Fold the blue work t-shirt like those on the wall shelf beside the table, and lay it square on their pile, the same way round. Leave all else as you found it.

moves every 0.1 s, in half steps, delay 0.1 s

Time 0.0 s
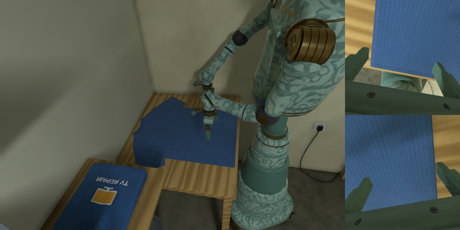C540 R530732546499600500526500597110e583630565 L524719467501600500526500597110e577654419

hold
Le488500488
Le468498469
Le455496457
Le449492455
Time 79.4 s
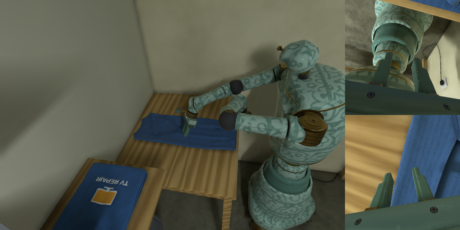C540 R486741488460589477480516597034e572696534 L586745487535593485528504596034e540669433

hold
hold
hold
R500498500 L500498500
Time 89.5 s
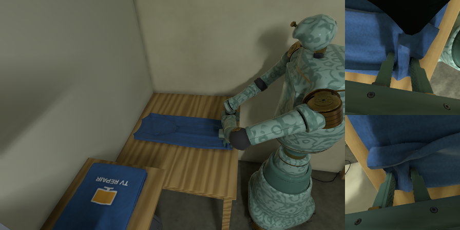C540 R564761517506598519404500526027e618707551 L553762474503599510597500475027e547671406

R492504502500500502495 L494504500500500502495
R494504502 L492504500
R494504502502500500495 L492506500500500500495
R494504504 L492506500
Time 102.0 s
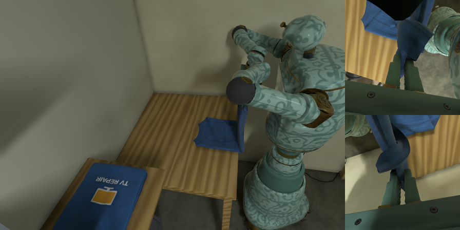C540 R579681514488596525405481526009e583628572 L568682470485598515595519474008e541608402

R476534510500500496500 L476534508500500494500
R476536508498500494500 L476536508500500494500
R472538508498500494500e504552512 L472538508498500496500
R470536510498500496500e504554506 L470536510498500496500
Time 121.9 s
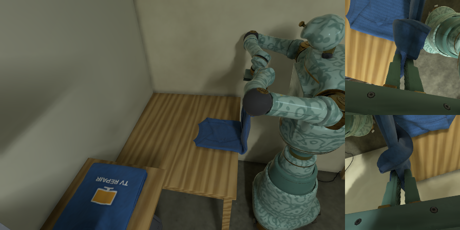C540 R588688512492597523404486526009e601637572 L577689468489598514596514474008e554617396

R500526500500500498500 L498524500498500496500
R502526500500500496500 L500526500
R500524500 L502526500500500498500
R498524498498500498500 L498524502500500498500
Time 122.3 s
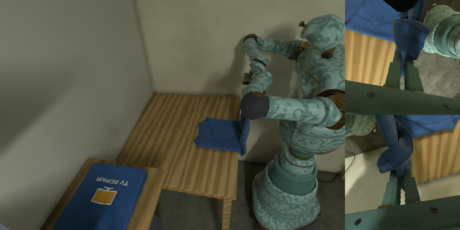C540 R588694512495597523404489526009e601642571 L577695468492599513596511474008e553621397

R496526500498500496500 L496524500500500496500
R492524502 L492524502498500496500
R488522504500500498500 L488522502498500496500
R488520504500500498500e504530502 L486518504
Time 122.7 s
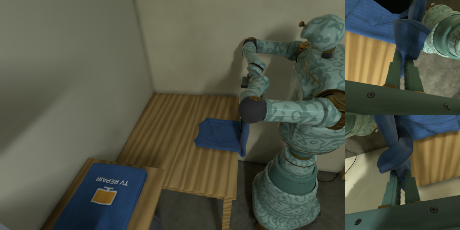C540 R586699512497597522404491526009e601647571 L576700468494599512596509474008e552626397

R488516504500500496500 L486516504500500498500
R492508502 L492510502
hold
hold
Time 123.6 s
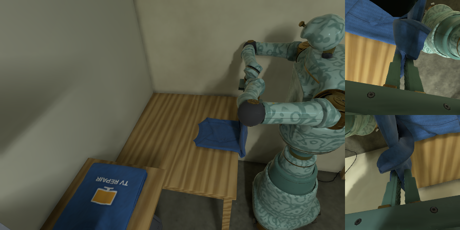C540 R584702513499597522404493526009e602652571 L573703469496599512596507474008e551629397

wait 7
R488508504 L488508504
R474518508 L474516508500500498500
R466524509 L466522509
R464524509498500500500 L464524509
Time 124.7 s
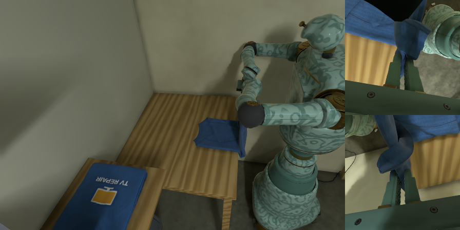C540 R581704514499598522404493526009e602654571 L570705470497599512596506474008e551631397

R464526509 L464526509
R464528509 L464526509500500500500
R464528509 L462528511
R462530509500500500500e504536492 L462530511
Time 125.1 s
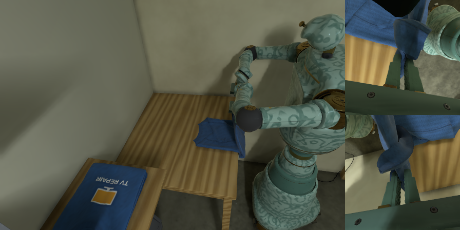C540 R573710516500598521404494526009e603660571 L562711472497599511596506474008e550636397

R462532511e504540488 L462530509500500500500
R462534511 L462532509
R460532509 L460532511
R460534509500500500500 L460534511500500500500
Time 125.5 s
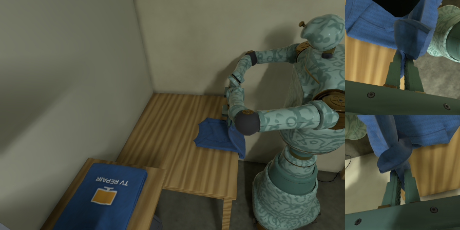C540 R564717518500598521404495526009e603667568 L553718474498599511596505474008e550642398

R460534511 L462534511500500498500
R460536511 L462536511
R462538509 L462536509
R464538509 L462536509
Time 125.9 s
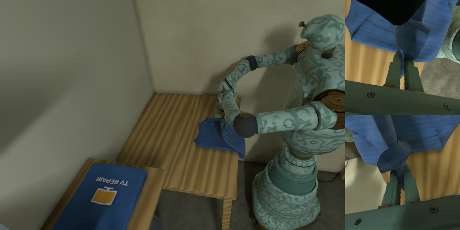C540 R556725521501598521404495526009e603673564 L545726477499599511597504474008e550648401

R464536509500500500500e500534474 L462536509
R462538509e498532472 L464538509500500500500
R464540509e496526472 L464538509
R466538507 L466536511
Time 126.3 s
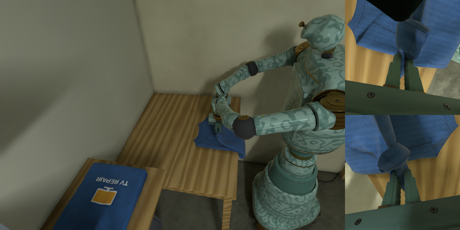C540 R547734523502598521404496526009e602681557 L536735479499599511597503474008e551656406

R468536507500500500500 L468536509502500500500
R468538507 L470538510
R468536507 L468536507500500500500
R470534508 L470534508
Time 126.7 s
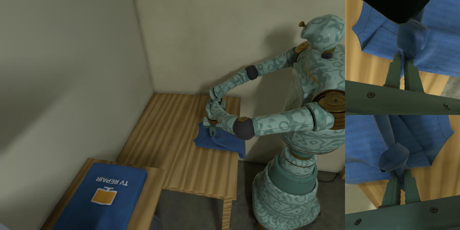C540 R541742525503598521404497526009e601683553 L530743481500599511597503474008e552661410

R472534508 L472534508
R474534506 L474534508
R474532504 L476532508
R478528504 L478528506
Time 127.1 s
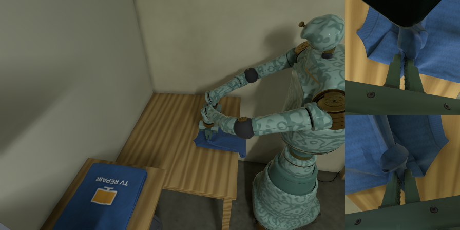C540 R535749526503598521404497527009e599685546 L524750482500599511597503474008e555667416

R486516504 L486516504
hold
hold
hold
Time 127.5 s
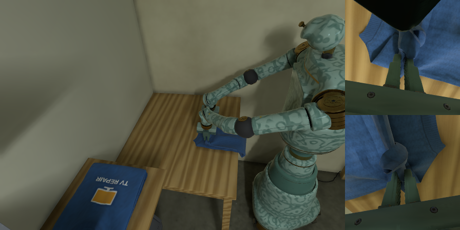C540 R532752527502598521404496526009e597685542 L522753483500599511597503474008e557670420

L500500498
hold
hold
hold
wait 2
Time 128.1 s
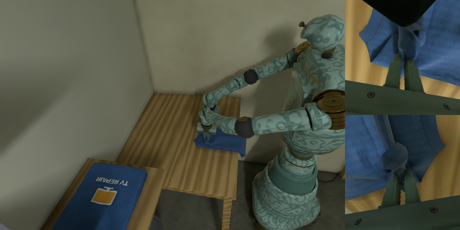C540 R532752527502598521404496526009e597685543 L522753483500599511597503474008e557670420

R502500500500500500512 L500498500500500500512
R502502500500500500527 L500498500500502502527
hold
R502500498500498500520 L500500498500500500520
hold
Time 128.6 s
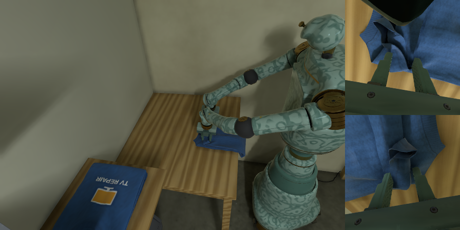C540 R532752527502598521404496526036e597685543 L521753483499599511596504473035e557670420

hold
R502502500500500504500 L502502500502500504500
R502504500500500506500 L504504500502500506500
R504506500502500506500 L504506498502500508500
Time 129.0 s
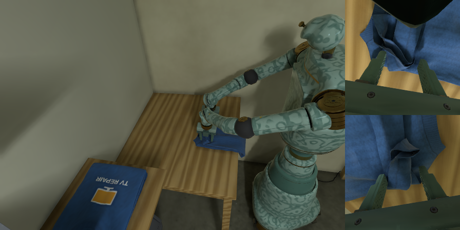C540 R532753527501598521403495526056e598685543 L521754483498599511596505474055e556670419

R502504498502500508500 L504504500502500508500
R502504498502502508500 L502504500502500508500
R502502500502500508500 L500504500504500508500
R500502500502500508500 L500502500504500508500
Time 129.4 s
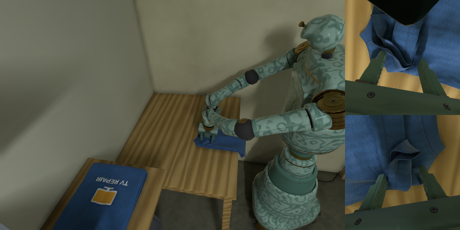C540 R533754527496597522404490526056e600687545 L522755483493599513596510474055e556670417

R496500500502500510500 L498500500502500508500
R490500502504500510500 L490498502502500510500
R484498506504500510500 L482498504502500510500
R476498508502500510500 L474496506502500510500
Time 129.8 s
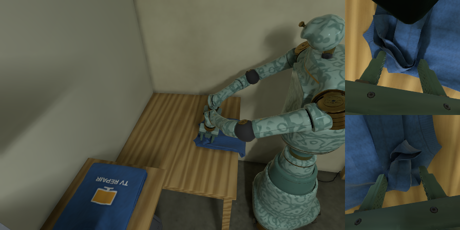C540 R532754527489596524405483526056e601688547 L521755483486598515595517474055e556670415

R470496510502500510500 L470496510502500510500
R466496509502500510500 L466496509504500510500
R464496509504500510500 L466496509504500510500
R466496507504500510500 L466496509504500510500
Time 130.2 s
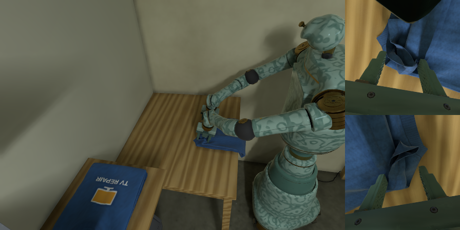C540 R525754529482595526406475525056e599686544 L514755485479596517593525475055e556671418

R468498507502500510500 L468498509502500508500
R466498509502500508500 L468498509502500508500
R464498511502500508500 L466498509502500510500
R464498509502500510500 L464498509504500510500
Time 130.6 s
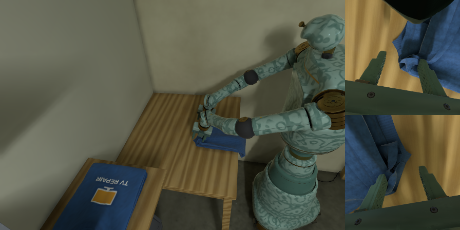C540 R518754531477593527408470525056e597685541 L507754487474595518592530475055e558672421

R466498509504500510500 L464496509502500510500
R470498506504500508500 L470496510502500510500
R476496506502500508500 L474496508502500508500
R484496504502500508500 L482498504502500508500
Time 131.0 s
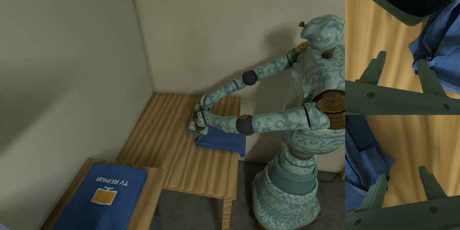C540 R511753533471591529410464524056e594682536 L500754489467593520590537475055e560673427

R492496504502500508500 L492496504502500506500
R498494500 L498492500502500504500
R500488500 L500488498e492486490
R502482500 L502482498
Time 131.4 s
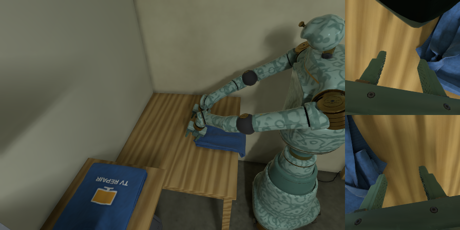C540 R508753533467589530412459524056e594682536 L497753489464591521588541476055e560673428

R502476500 L502476500
R504474500 L504474500
R504470498 L506470500
R506468498 L506468498
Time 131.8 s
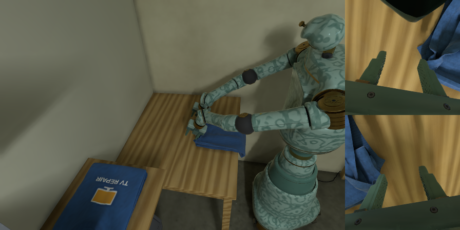C540 R509747533467589530412459524056e594681540 L498748489463591521588541476055e557668424

R508468498 L508468496
R508468498 L510468496
R508472498 L510472496
R506482498 L506482498
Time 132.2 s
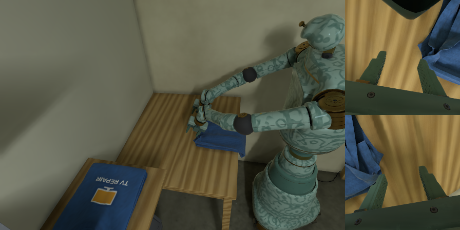C540 R510741533467589530412459524056e595681544 L500742489463591521588541476055e555664419

R504492500
hold
hold
R508500488496498498491 L514498512502500496491
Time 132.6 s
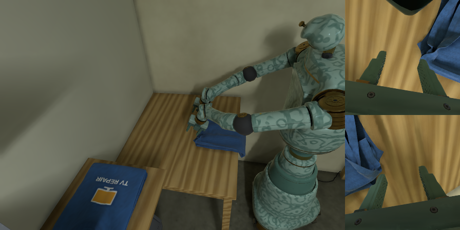C540 R511739533467589530412459524056e596680545 L500740489464591521588541476055e554664419

R516500476492496494482 L528498522504502490482
R522500474488496492500 L536500529506502488500
R524502474488498490489 L538502527506502486489
R526504474488498490500e504502510 L538502525506504486500
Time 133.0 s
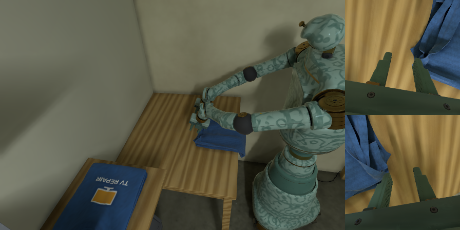C540 R514739529469592525410464524038e596681545 L504740492469592524590537476037e555664420

R528504472486496492489e506502514 L538502523506504486489
R530504476486496490500 L540504519506504484500
R532506477486498490492 L542504517506502484492
R532510481486498490500 L540506511508502484500
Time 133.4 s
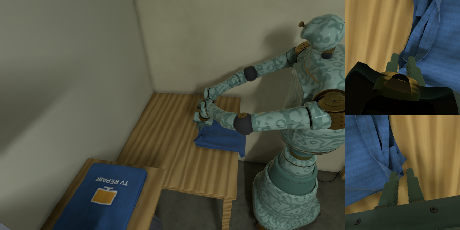C540 R519741524476596515407472525016e598682548 L512741497479594528593528475015e555666421

R534512483486496490495 L538508505508504484495e498504488
R536512487488496488500 L538512497504502484500
R540516489492498488500 L540514493502502486500
R542526489494500490500 L542524491500502488500
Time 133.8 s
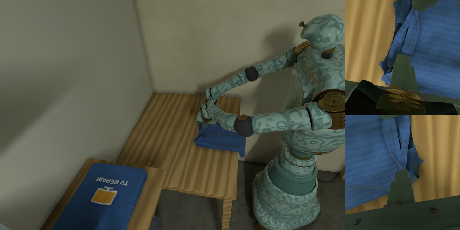C540 R526743520483598506405482525000e601684550 L520743498491594533595518475000e555667419

R538532489496500490500 L538532489498500490500
R528536492498500492500 L528538490496500490500
R514538496498500494500 L516538496498500492500
R506538500 L506538500
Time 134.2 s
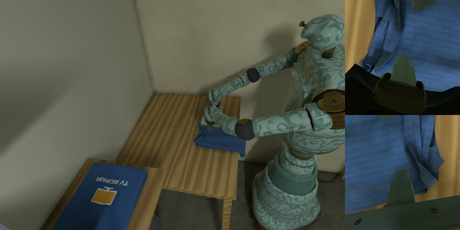C540 R534749518490599503404489525000e603688551 L528749496498595532596510474000e556671417

R502536500 L500536500500500500500
R492522502502500502500 L492522502500500504500
R484508504502500504500 L482508504502500506500
R478500506502500508500 L478500506502500508500
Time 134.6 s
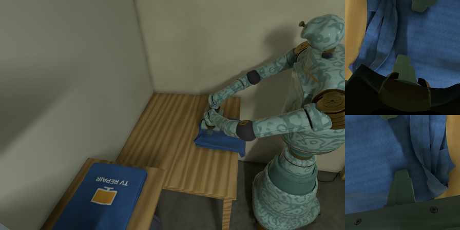C540 R534757518491600502404491525000e604690548 L528756497499595532596509474000e559675420

R476500506502500508500 L478500506502500508500
R474498508502500508500 L476498506502500508500
R474498506502500508500 L474500508502500508500
R472500508502500510500 L470498508502500508500
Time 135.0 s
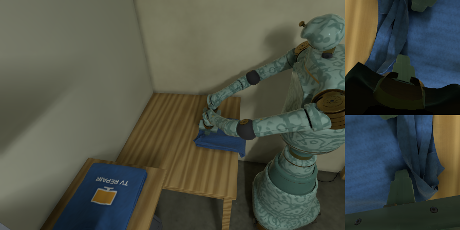C540 R529757519486599504404485525000e602689546 L523757498494594533596515474000e560676422

R470500508502500510500 L470498510502500508500
R468498509504500510500 L466498509504500510500
R464498509504500508500 L464498511504500510500
R462498509502500508500 L460498509502500510500
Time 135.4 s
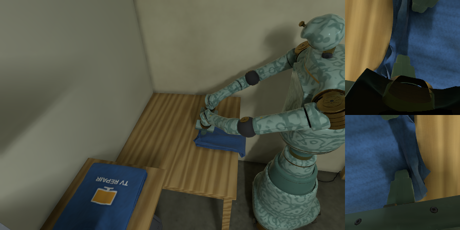C540 R522757521479598505406479525000e600688544 L516757500489593535594521474000e561676427

R462498509502500510500 L462498511502500510500
R466500509502500510500 L466498511502498510500
R470498508504500510500 L470498510504498510500
R478498504504500510500 L476498506504500510500
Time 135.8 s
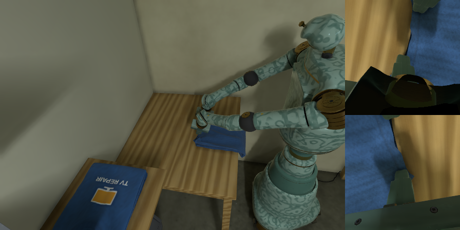C540 R513757524473596507407472525000e596685538 L508757502482591537593528475000e567676439

R484498504502500510500 L484498504502500510500
R492496502502500508500 L490494504
R498494502 L496492500500500504500
R500488500 L500488500
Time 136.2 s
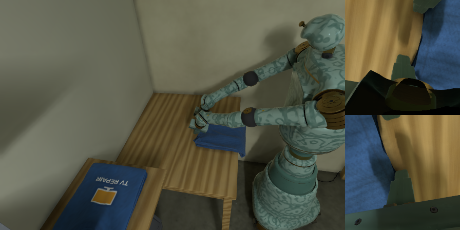C540 R510756524467594509409466524000e596685538 L505756503477590538591533476000e569676442

R500480500 L502484498
R502474498 L504476500
R504472500 L504470498
R506468500 L506468496e473476464
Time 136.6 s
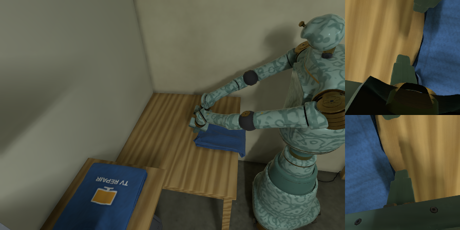C540 R510753524467594509409466524000e596685540 L505753503476589538591534476000e564675434

R506466498 L506466496
R506464498 L508464496
R508464498 L510464498
R510464498 L512466498
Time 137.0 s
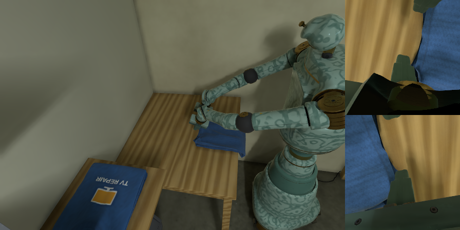C540 R512745524467594509409466524000e598683545 L506745502476589538591534476000e558669426

R510466498 L510468496
R506480498 L506480496
R502492498
hold
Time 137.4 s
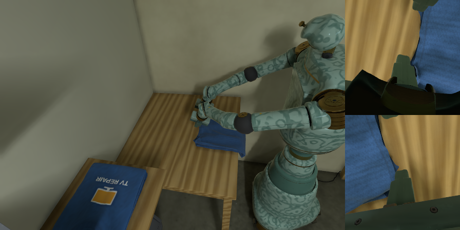C540 R513740524467594509409466524000e598683547 L507740502476589538591534476000e556666423

hold
R512500510500500496500 L506500492496500498500
R524500520502502492500 L508500482492498494500
R530502526504502488500 L510502478488498492500
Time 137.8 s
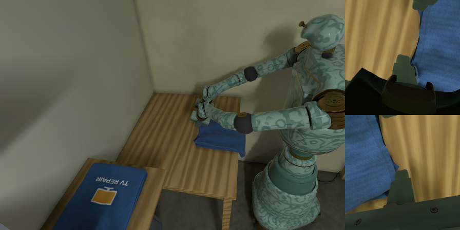C540 R515740525469595509409467524000e599683549 L508740501477590536591533475000e556666422

R530504526504502486500 L512504476488498492500
R530506526504502486500 L512506476488498492500
R530508526504502486500 L512508474486498492500
R530510524504502486500 L512512476486498490500
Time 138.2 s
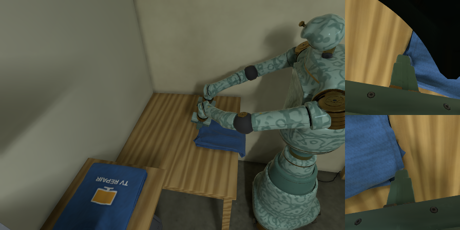C540 R520741530477596512406474524000e600683551 L510741496482594529593526474000e556665422

R528512522504504484500 L512514476486496490500
R526514518504504486500 L514516476486496490500
R524514514504502490500 L514516478486498492500
R524520514502500494500e508502512 L514518480488498492500
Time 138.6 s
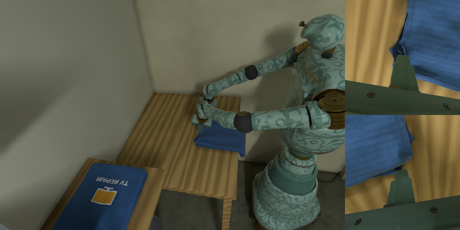C540 R526744535487598516405483526000e601683552 L512744491488597519595517474000e556666424

R522528512 L514520480492498494500
R518534510 L512528480
R516538508 L512534482498500498500
R516540506 L512538484
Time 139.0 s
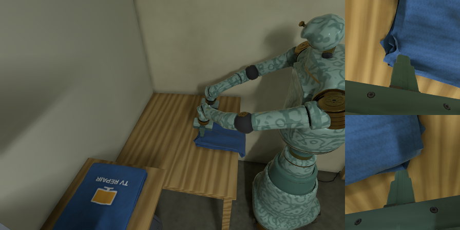C540 R530749537490598516404486526000e603685554 L515749487492599513596511474000e557668424

R514536504 L510536488
R508522502 L506522492
hold
hold
